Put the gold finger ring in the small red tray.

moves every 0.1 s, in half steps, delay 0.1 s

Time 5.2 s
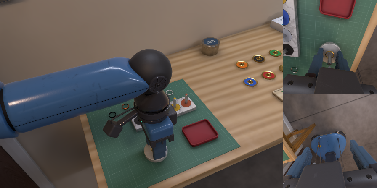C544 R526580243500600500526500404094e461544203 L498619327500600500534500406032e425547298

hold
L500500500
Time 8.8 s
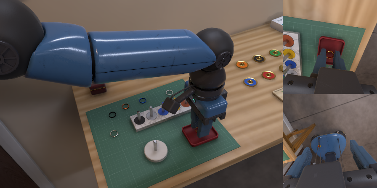C544 R526580243500600500526500404094e461544203 L526619338500600500534500406020e457531311

L501508498
hold
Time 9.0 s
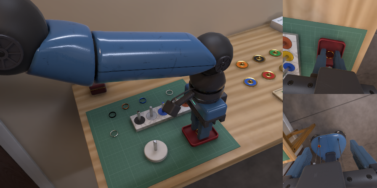C544 R526580243500600500526500404094e461544203 L526621338500600500534500406020e458530311

hold
hold
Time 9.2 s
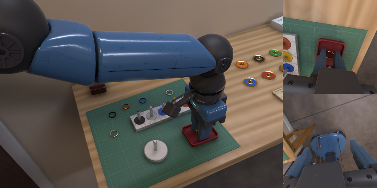C544 R526579243500600500526500404094e461544203 L526621338500600500534500406020e458529311

hold
L499500502500500500514
L499500502500500500506
hold
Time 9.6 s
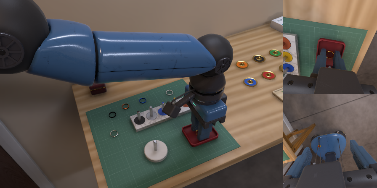C544 R526580243500600500526500404094e461544203 L526621338500600500534500406020e458529311

hold
hold
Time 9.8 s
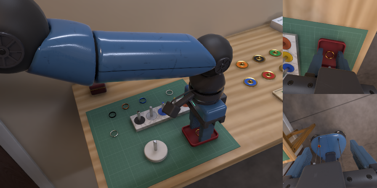C544 R526580243500600500526500404094e461544202 L526621338500600500534500406033e458529311

hold
L498496499
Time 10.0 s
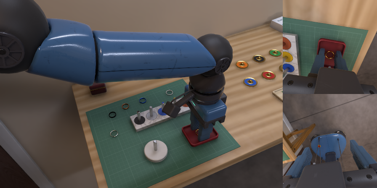C544 R526580243500600500526500404094e461544203 L526621338500600500534500406026e458529311

L498486499
L500472500
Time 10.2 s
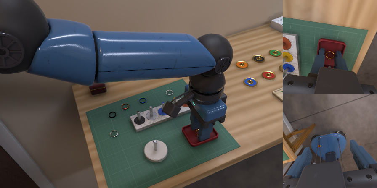C544 R526580243500600500526500404094e461544203 L526621338500600500534500406026e457530311

L500450500
L500430500500500500540
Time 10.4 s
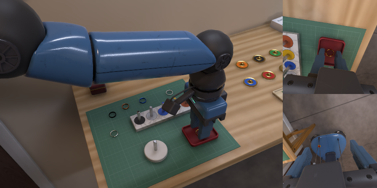C544 R526580243500600500526500404094e461544203 L526618338500600500534500406026e456531310

L498418499500500500540
L498414499500500500540
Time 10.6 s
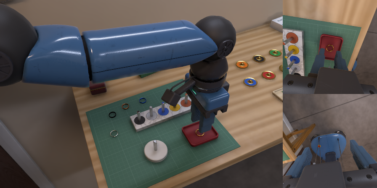C544 R526580243500600500526500404094e461544203 L526608338500600500534500406026e452534309

L500426500500500500540
L500446500500500500540
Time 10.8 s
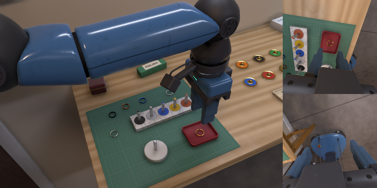C544 R526580243500600500526500404094e461544203 L526601338501600500534500406041e452535308

L500472500499500502538
hold
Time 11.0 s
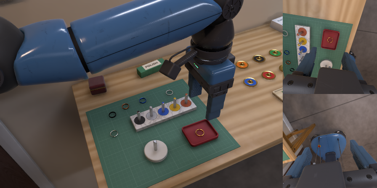C544 R526579243500600500526500404094e461544203 L526595338501600500534500406070e451535308

hold
hold
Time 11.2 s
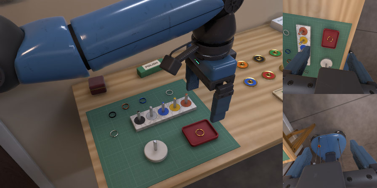C544 R526579243500600500526500404094e461544203 L526594338500600500534500406093e452535308

hold
hold
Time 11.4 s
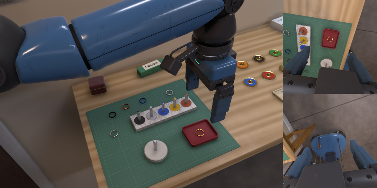C544 R526580243500600500526500404094e461544203 L526594338500600500534500406093e452535308

hold
hold
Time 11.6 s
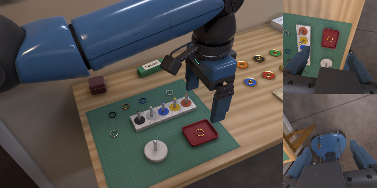C544 R526579243500600500526500404094e461544203 L526594338500600500534500406093e452535308

L500498500
hold
